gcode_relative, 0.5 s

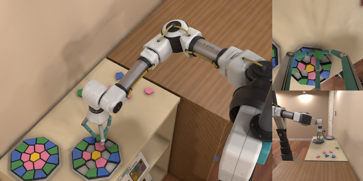R 548 -41 37, 1 0 -100, -97 -23 -1, 29, tips 0 -20 199, 20 12 199, -17 10 199. Base. Camera 54 676 1418, 26 -57 -78, -90 -43 1

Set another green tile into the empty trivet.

G91 G1 X0.6 Y0.1 Z-1.7 A-0.1 B-0.3 C0.0 S34.9
M100 (thumb) 0.0 -10.7 2.1
M100 (index) 15.2 8.5 4.7
M100 (middle) -13.7 6.5 3.7
